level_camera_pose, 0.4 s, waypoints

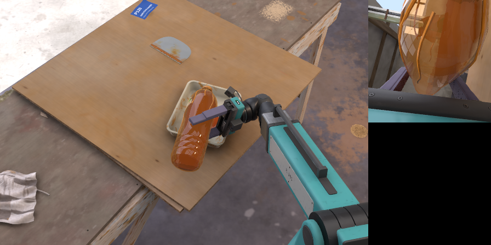R 42 1162 914, -85 -13 -51, -15 99 -1, 88. Camera 1343, 1 77 63, 100 -2 0
R511790479415487449485599499088

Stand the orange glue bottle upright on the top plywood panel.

R511792479415504448491597522085
